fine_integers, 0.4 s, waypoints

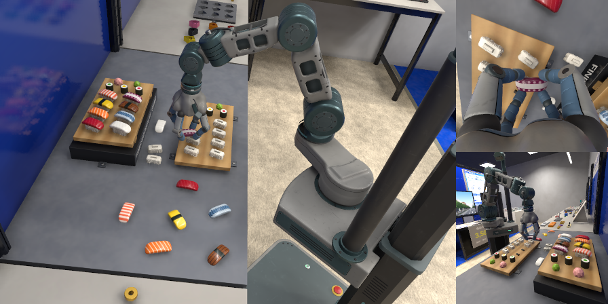R 534 173 891, 0 0 -100, 97 26 0, 43, tips 0 -32 157, 31 0 157, 0 31 157, -31 0 157. Base. Camera -125 830 1660, 44 -60 -67, -72 -68 13
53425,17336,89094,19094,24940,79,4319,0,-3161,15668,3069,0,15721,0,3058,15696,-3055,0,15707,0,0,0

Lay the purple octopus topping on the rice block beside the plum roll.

53730,6830,89098,24137,20012,8,2836,0,-2551,15453,1832,0,15274,0,1823,15231,-1903,0,15286,1,0,-1
